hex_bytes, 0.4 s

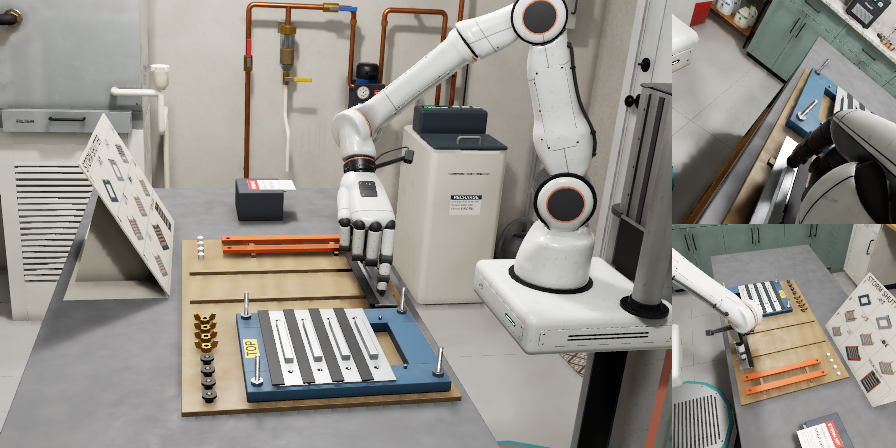R 106 606 1426, 0 100 0, 18 0 -98, 87, tips 22 -7 177, 21 140 178, 9 62 105, -14 57 93, -30 55 84. Base. Camera 645, 2 34 94, 100 -5 0

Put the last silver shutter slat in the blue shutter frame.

7FA8008008008008008078038648158017858158008027E28017FE7DD7FA80D7E7800800800
